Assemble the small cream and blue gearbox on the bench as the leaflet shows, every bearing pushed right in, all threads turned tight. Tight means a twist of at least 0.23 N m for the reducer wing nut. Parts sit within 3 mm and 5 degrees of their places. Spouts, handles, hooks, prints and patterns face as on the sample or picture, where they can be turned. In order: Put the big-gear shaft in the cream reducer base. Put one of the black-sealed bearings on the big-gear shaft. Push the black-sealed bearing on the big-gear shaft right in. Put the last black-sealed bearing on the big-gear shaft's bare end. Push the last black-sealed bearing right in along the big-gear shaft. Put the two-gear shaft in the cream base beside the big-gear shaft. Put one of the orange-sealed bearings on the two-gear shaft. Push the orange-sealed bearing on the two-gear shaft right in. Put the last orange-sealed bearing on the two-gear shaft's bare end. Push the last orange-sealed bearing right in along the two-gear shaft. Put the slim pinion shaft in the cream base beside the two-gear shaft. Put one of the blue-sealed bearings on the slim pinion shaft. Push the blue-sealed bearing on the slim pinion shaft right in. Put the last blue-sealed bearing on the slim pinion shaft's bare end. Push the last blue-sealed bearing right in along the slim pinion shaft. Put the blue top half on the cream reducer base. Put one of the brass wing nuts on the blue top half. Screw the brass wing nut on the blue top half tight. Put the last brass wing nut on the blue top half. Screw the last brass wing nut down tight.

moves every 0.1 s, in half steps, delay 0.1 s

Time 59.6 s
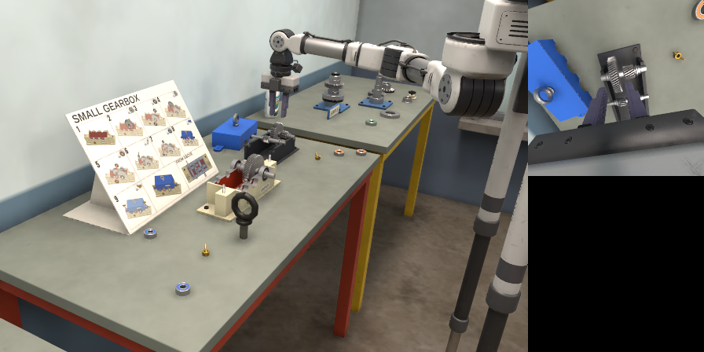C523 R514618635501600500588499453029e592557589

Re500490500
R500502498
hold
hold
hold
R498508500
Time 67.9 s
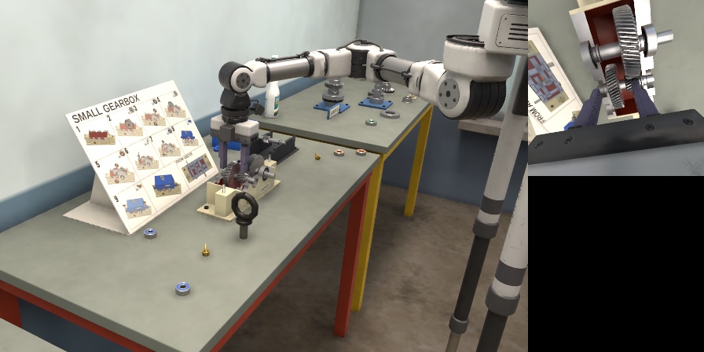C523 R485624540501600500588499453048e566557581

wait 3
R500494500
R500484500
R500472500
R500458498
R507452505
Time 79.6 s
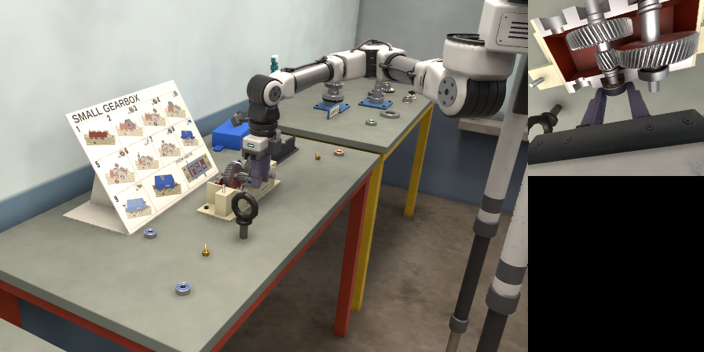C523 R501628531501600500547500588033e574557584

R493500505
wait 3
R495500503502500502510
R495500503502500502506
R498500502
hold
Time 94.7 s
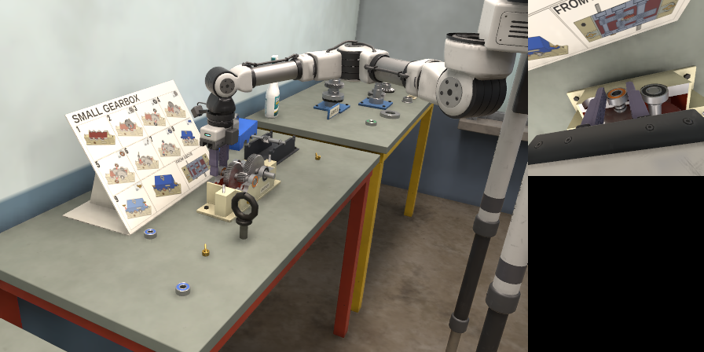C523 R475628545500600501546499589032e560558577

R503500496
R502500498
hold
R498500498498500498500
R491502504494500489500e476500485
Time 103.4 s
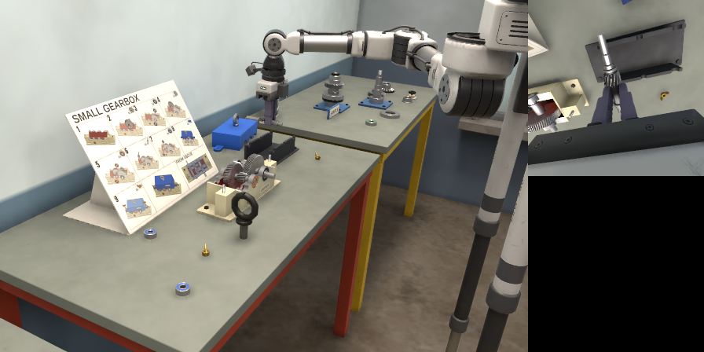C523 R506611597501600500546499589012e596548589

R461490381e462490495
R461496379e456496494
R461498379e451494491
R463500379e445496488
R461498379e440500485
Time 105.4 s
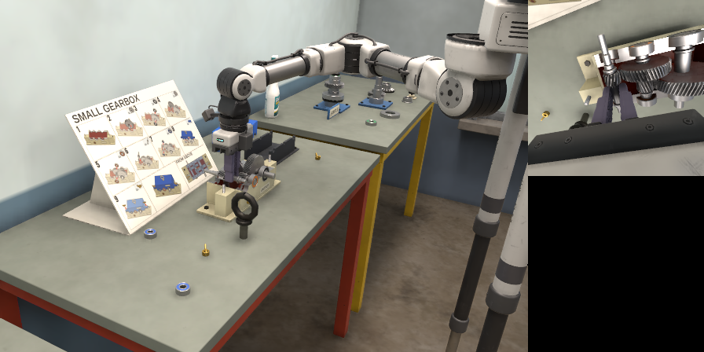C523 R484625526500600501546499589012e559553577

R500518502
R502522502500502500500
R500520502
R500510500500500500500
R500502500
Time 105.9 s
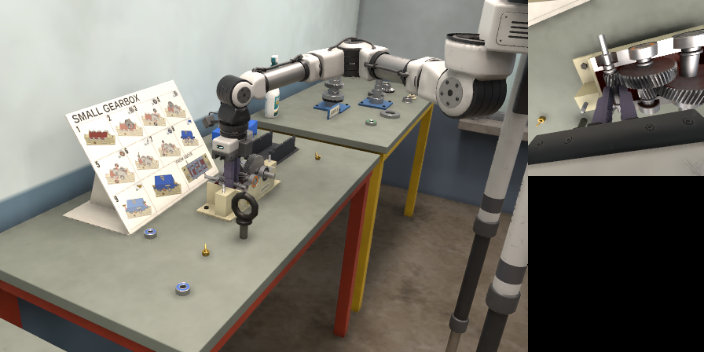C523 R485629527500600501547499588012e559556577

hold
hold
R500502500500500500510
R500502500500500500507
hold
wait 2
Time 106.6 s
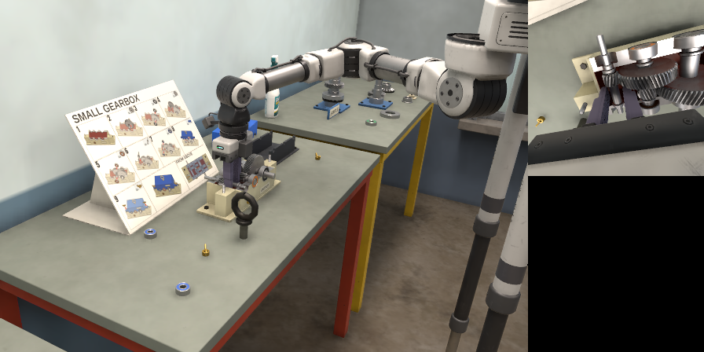C523 R485629527500600500547500588019e559556577

R500498500
hold
hold
R500494500
R500482500
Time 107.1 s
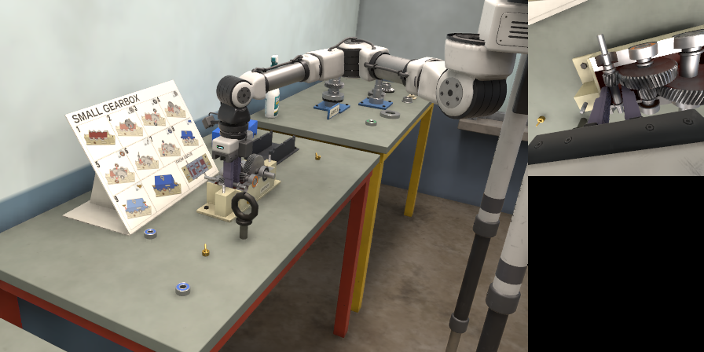C523 R485629527500600500547500588019e559555577

R496464499
R486448497500502500500e493468495
R459452488500506500500
R419468475500514500500
R397486454500522500500
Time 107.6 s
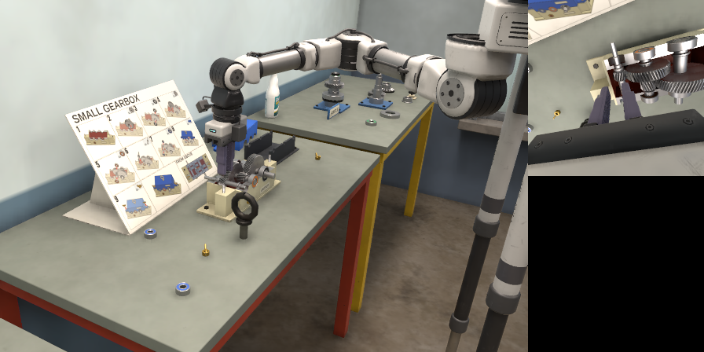C523 R475618524500600500552499586019e552551572

R394496436500526500500e407500420
R403502421500526500500
R410506412500528502500
R424522405500528502500e426520403
R439542399500528502500e438524405
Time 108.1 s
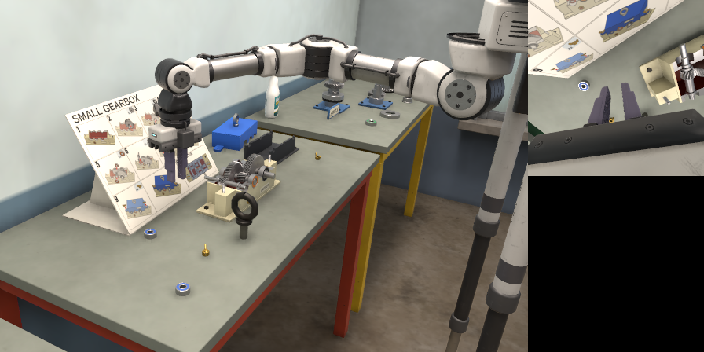C523 R449621500501600500573499568019e529553548

R458560407502524502500e454530416
R475572428502518500500e470540433
R486568457500510500500e480536454
R493552480
R499530496
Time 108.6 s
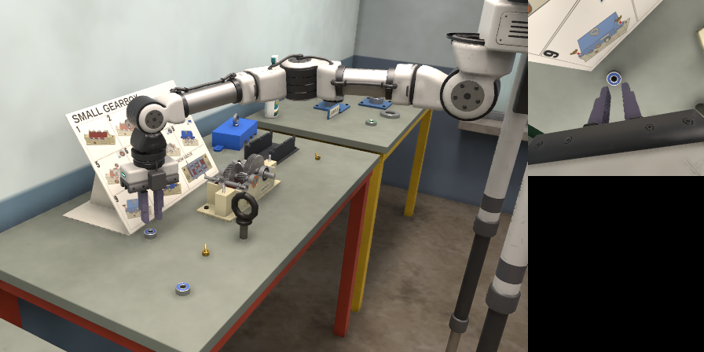C523 R444636487501600501580498560019e521562532

R502514498
hold
R500500500
hold
R500498500500500500522
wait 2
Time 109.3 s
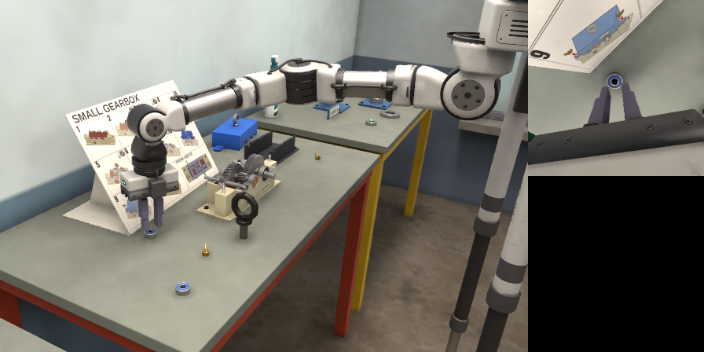C523 R444637487501600501580499560019e521563532

hold
hold
hold
hold
hold
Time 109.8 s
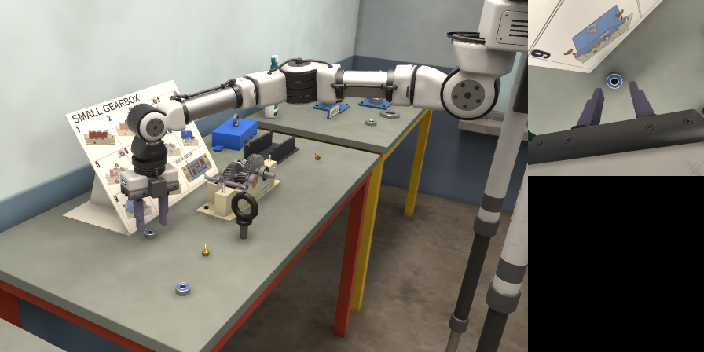C523 R444637487501600501580499560041e521563532

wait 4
R500504500
R500516500
R498524500
R498524500
R500518500
hold
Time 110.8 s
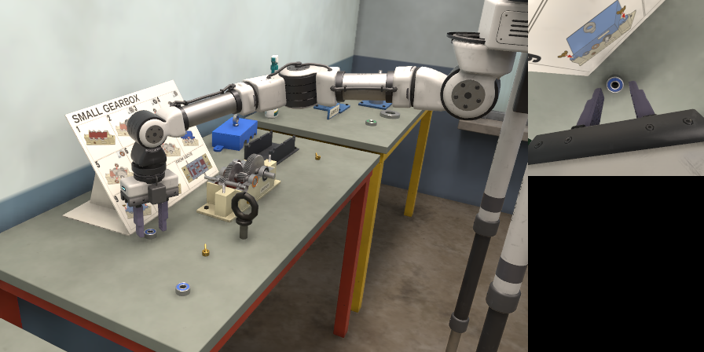C523 R444642486501600501580499560041e521566531

hold
hold
hold
R500500500500500500497
R500500500500500500496
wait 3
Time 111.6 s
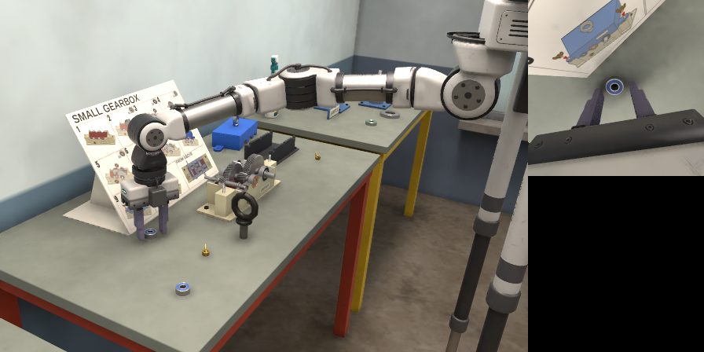C523 R444643486501600501580499560037e521566531

R500500500500500500497
hold
R500500500500500500497
hold
R500500500500500500497
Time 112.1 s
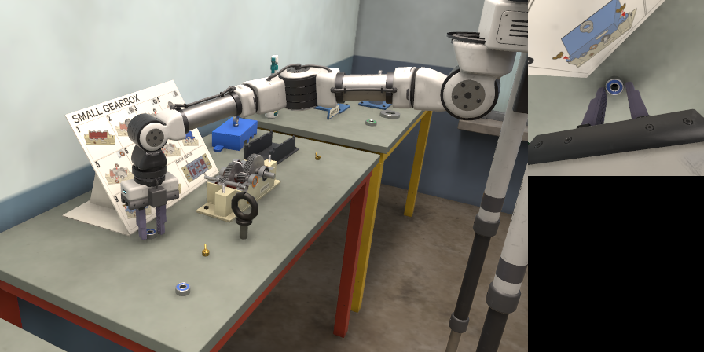C523 R444643486501600501580499560031e521566531

hold
R500500500500500500497
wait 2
R500498500
R500488500
R500474500
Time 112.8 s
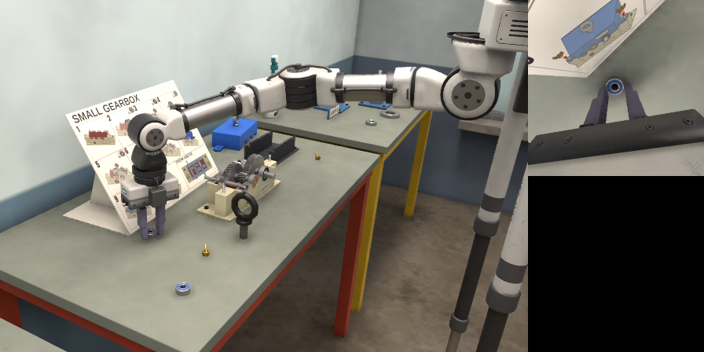C523 R444642486501600501580499560027e521565531

R504452503500498500500e500470510
R511432506500496500500e504458521
R524410513500488500500e513448539
R541402522500482500500
R566420537500478500500
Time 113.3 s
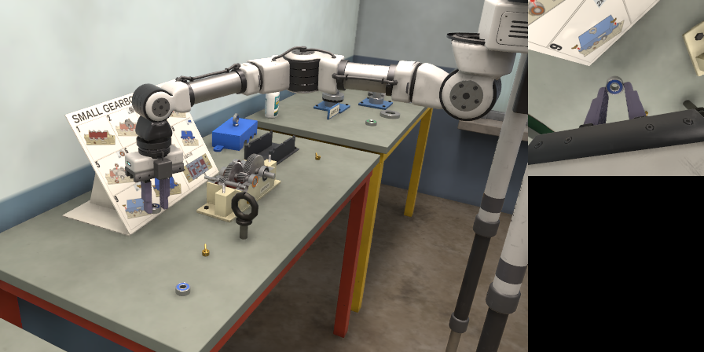C523 R449622489500600501575499566027e524554540

R590444551500476500500
R605472560500476498500e573474601
R608490563500476498500e578480594
R611500561500476498500e584488587
R611506561500476498500e591498582
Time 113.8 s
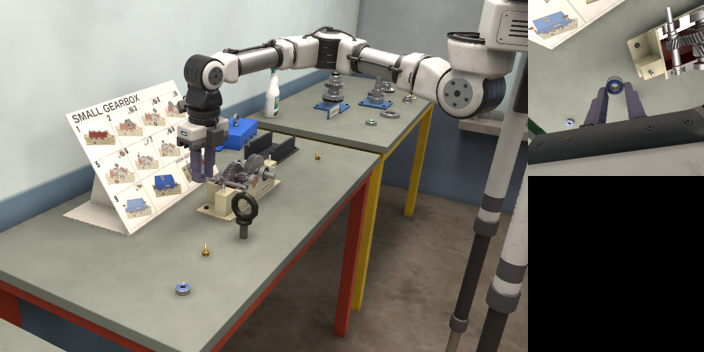C523 R476614505499600501559500581027e544548565

R603516558500478498500e587502569
R592528552498480498500e583508558
R559542533498488498500e553518534
R526550515500496498500
R508544503
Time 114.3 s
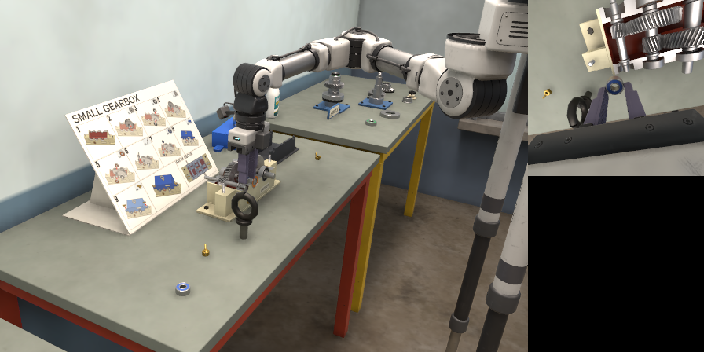C523 R495622516500600500547500588027e560551578

R502530502
R502518500
R504512499
R503516496
R500518498
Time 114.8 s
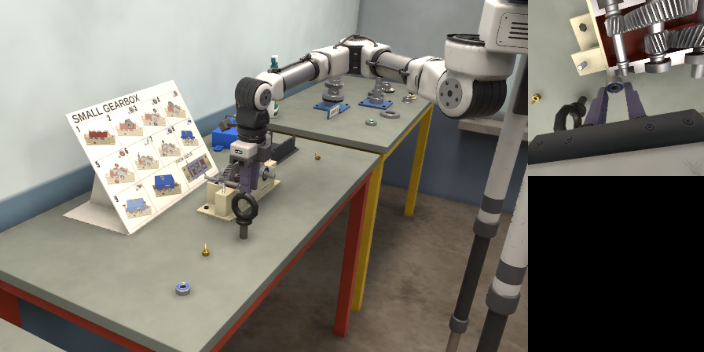C523 R496628515500600501547499588027e560554578

R496516501
R491514504
R491510506
R493506505
R503496507
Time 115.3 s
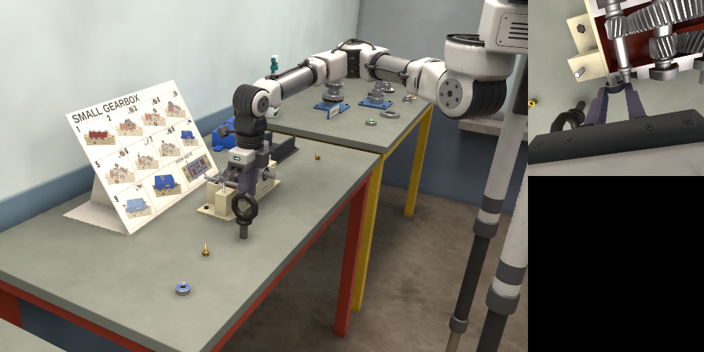C523 R494631516501600500547499588027e560556577

R512490510500500502500
R517486515
R515486519
R508490514
hold
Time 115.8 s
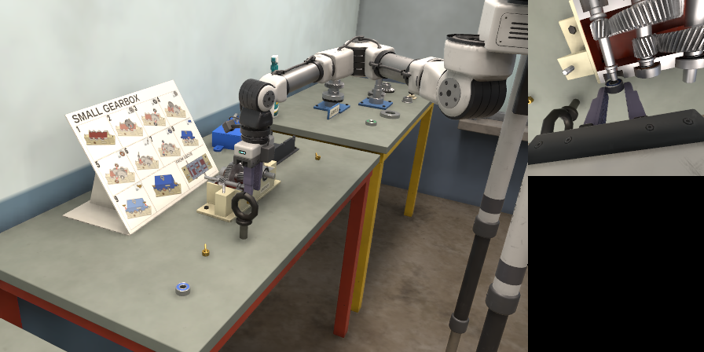C523 R497628520500600500547500588027e565555580

R500500500
hold
R500500500500500500490
R498500502500500500490
R493498503500500500490
R491498504
R491498504e494492497
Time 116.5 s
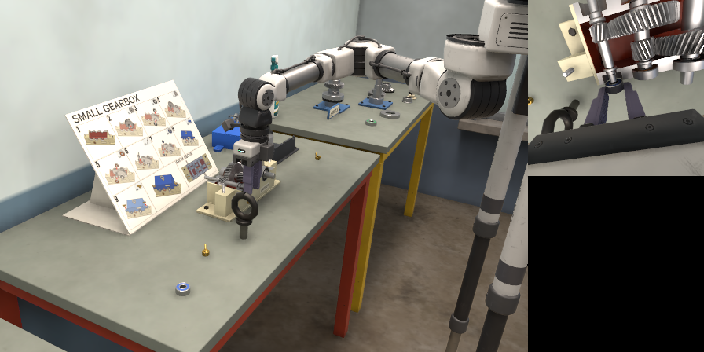C523 R496628520500600500547500588026e564555580

R493500505
R491500504
hold
hold
R495500503502500502510
R498500502502500502506
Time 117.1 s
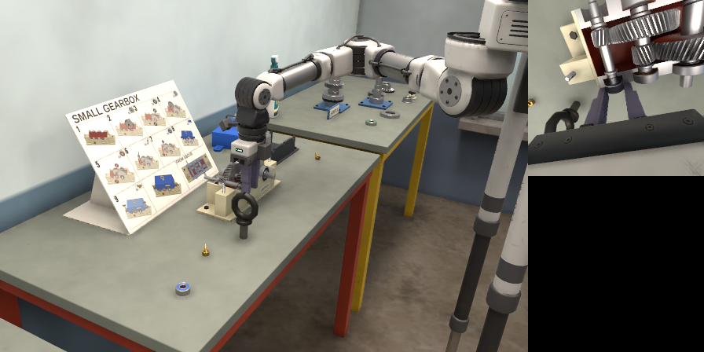C523 R496628521501600500547500588026e563554579

hold
hold
hold
R500500500
R509502496506500511500
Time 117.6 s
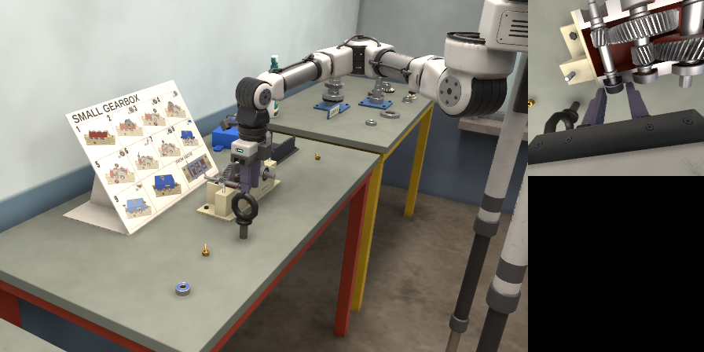C523 R496628521500600500547500588032e564554580

R516504491511498518500
R514504492508498514500
R505502497
hold
hold
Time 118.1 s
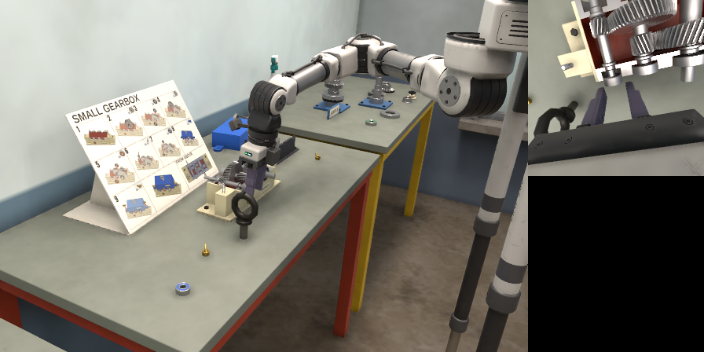C523 R498628519491599505546500589032e566553581

hold
hold
R500500500500502500475
R500498500
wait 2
R498500500
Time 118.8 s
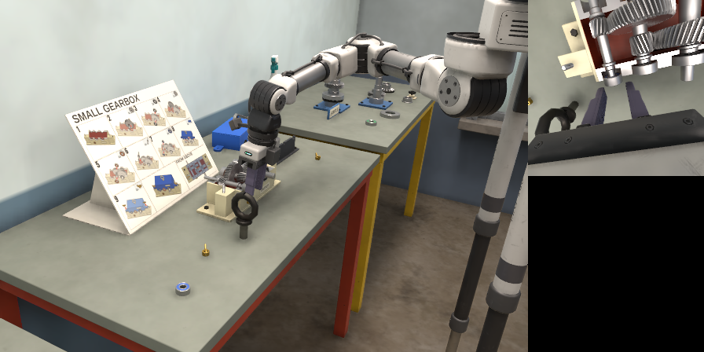C523 R498628519491599505547500588032e566553581

R496500501
R493500505
R489500506
R486500508
R482500511
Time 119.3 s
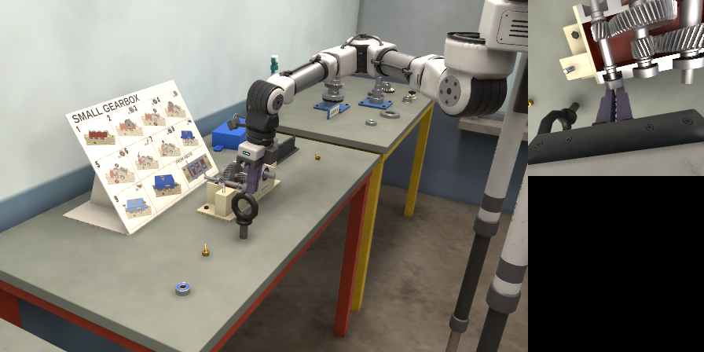C523 R496628520492600505546500589004e565553580

R477500514
R475500516
R472500517
R470500517
hold
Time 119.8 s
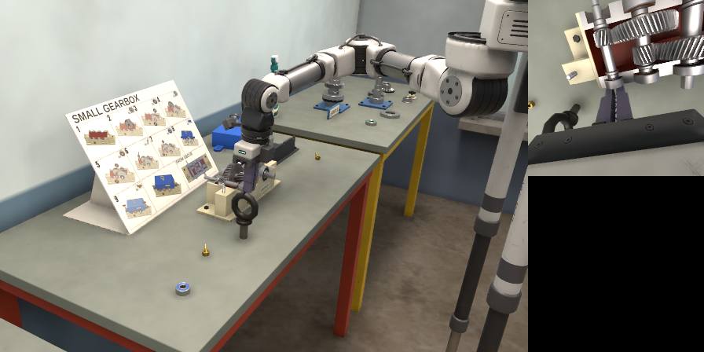C523 R495628521495600504546499589004e564554580

R470500517
hold
hold
R488500508e508490503
R504502501e513492506
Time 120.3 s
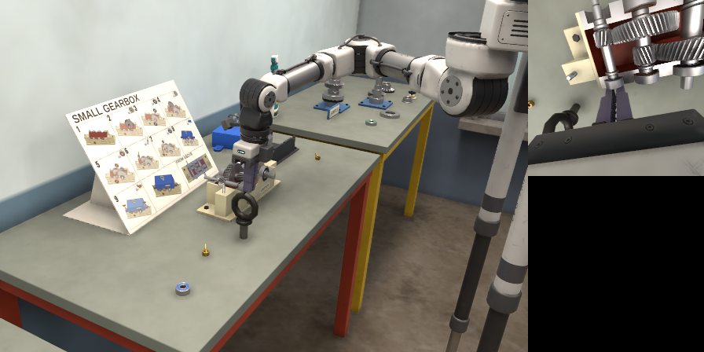C523 R495628521494600504546499589004e564553580

R506502499e511494506
hold
hold
R500500500
hold
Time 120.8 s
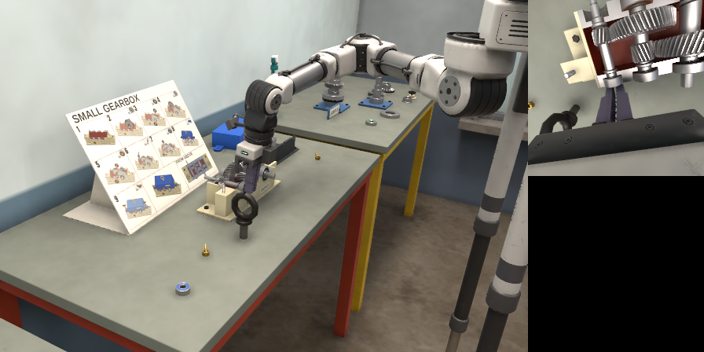C523 R496629521491599505547500588004e565553580

hold
R502498498
hold
hold
hold
R502488498500500500537
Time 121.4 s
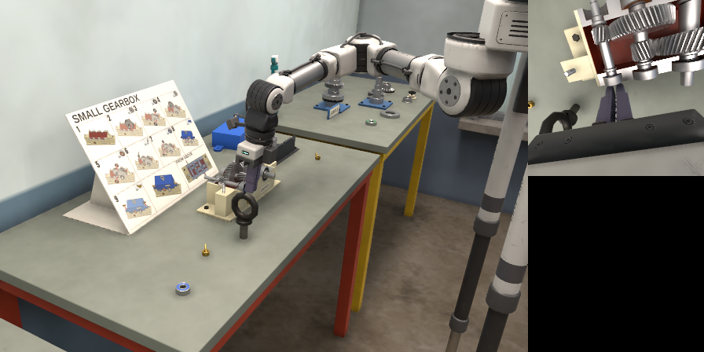C523 R496628520491599505547500588004e565552580

R505474497
R503460494
R494452487
R461456470
R427468454498500498500e426490458
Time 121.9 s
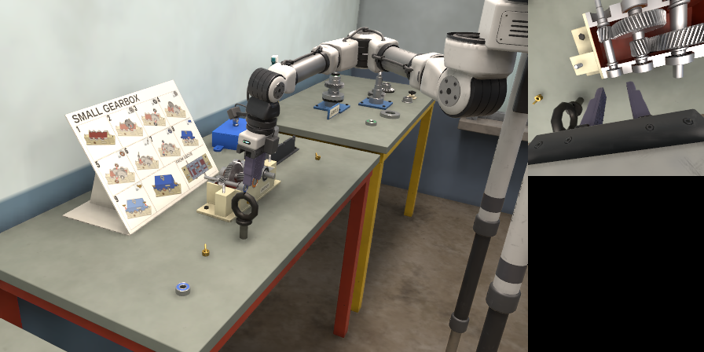C523 R495619518491599505547500588041e562548579

R410486439e407496440
R408496428498500498500e407502432
R418498416498500498500e410508424
R428498405496502497500e417508420
R438500397496502497500e424508415
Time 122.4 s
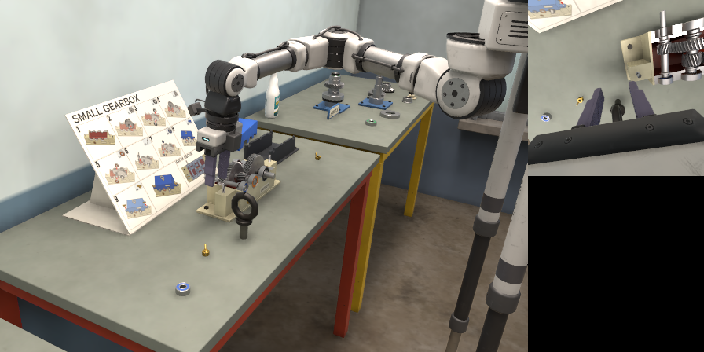C523 R473616499494600504547499588041e538549559

R449502393e429510410
R458506388498500498500e439512409
R466510386498502498500e444512404
R481520385498502498500e454518408
R495528385496502497500e461522412
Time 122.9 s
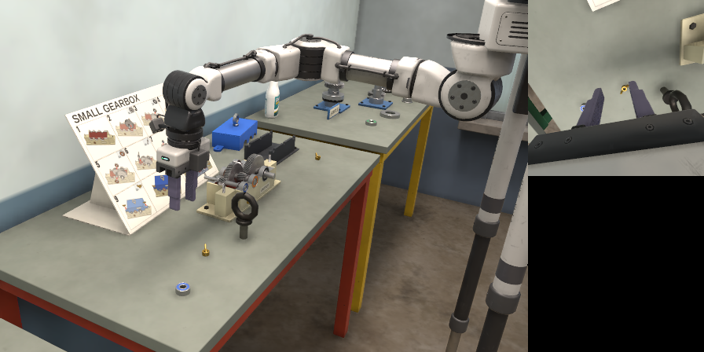C523 R461618469498600503548499588041e522552534

R510540390496500497500e472524422
R521552398498500498500e480526431
R521558418
R517560442
R510548469498500500500
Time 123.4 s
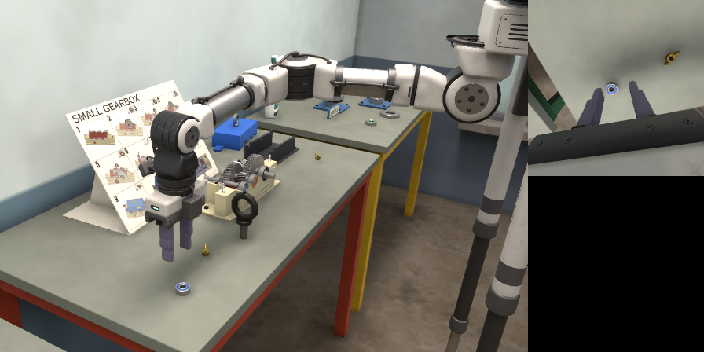C523 R465631443500600502549498587041e516560516

R504534491
R500518500
hold
hold
hold
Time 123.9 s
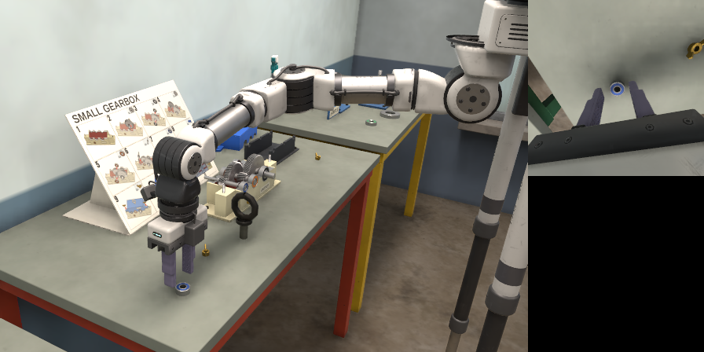C523 R466637441500600501549499587041e516563515

R500510500
R500520500
R500524500
R500522502
R500514502
hold
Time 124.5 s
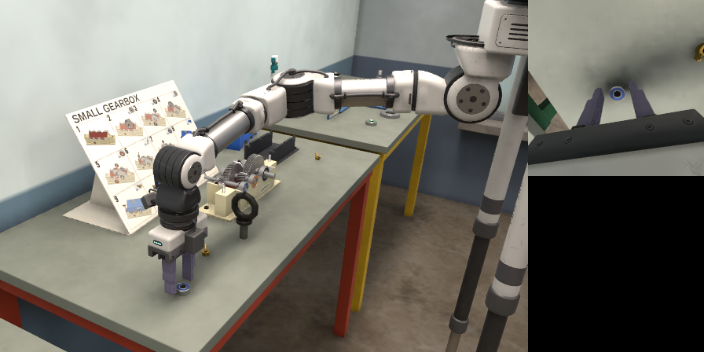C523 R466642441500600501548499588041e516566515

hold
hold
R500500500500500500497
R500500500500500500496
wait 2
R500500500500500500497
hold
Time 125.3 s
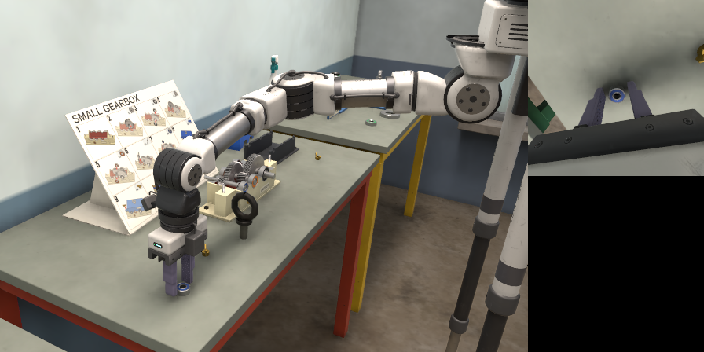C523 R466642441500600501548499587034e516566515

R500500500500500500497
hold
R500500500500500500497
hold
R500500500500500500497
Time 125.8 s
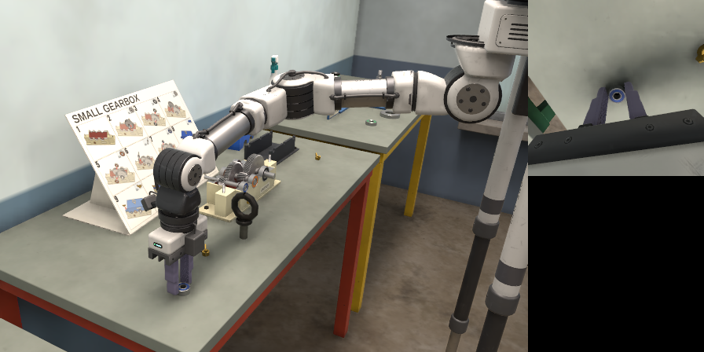C523 R466642441500600501548499587027e516566515

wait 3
R500492500
R500482500
R502468513
R504456533
R507450562e511468559
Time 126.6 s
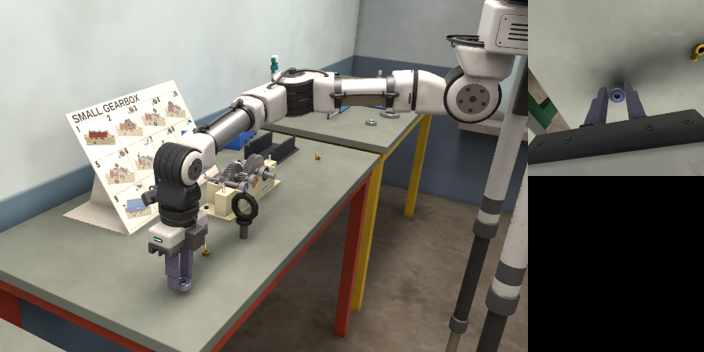C523 R467636444500600501549499587027e517563518

R511452594e521464583
R513456614e532466600
R514462623500498498500e542478601
R514464625e549480597
R516466625e554476591
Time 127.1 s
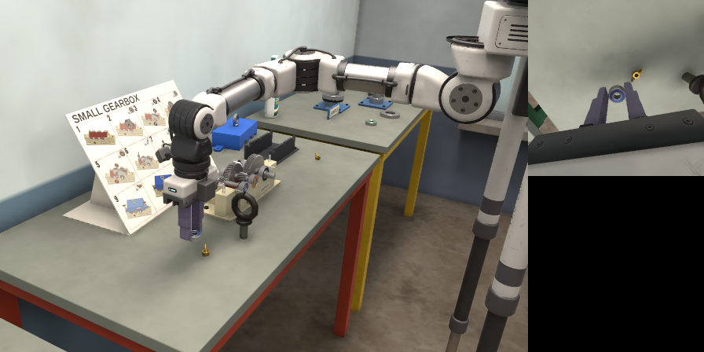C523 R469625470500600500548500588027e526555544

R516470625502498500500e559480586
R514470625e561484578
R514474623e562482570
R514482621e558486560
R512498602500498498500e552496548
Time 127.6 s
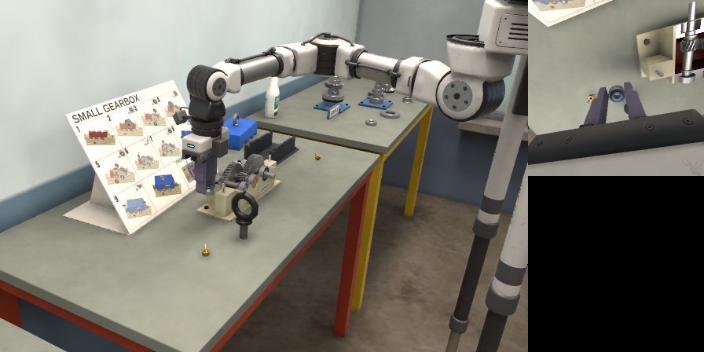C523 R473617504500600501547499588027e543551565

R507516571
R503530537
R499532514
R500530502
R500528500
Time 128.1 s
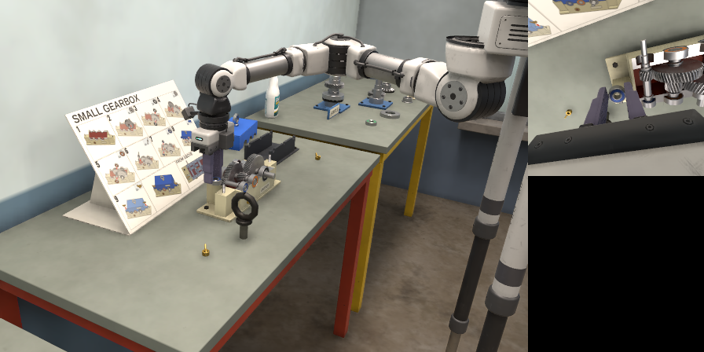C523 R474623517501600501546499589027e548554569

R498522500
R496516501
R496514501
R498518502
R500520498
